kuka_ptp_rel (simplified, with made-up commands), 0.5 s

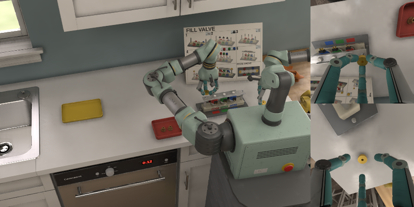R joints 109 41 -117 114 -107 85 -85, 452 -203 42, 0 0 -100, 63 -78 0, 67, tips 0 -41 147, 36 21 147, -36 20 146. L joints 89 27 -71 107 -138 138 145, 456 103 135, -1 0 -100, -45 89 0, 21, tips 0 19 146, 16 -9 146, -16 -9 147. Torso joints 371. Base. Camera -814 535 1312, 72 -10 -69, -16 -99 -2

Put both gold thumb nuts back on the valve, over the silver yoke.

R: PTP_REL {A1 -0.02, A2 -0.26, A3 0.09, A4 -0.25, A5 0.11, A6 0.05, A7 -0.02}
R: GRIP(66.4)
L: PTP_REL {A1 -0.03, A2 0.22, A3 -0.01, A4 0.06, A5 0.02, A6 -0.05, A7 -0.13}
L: GRIP(6.5)
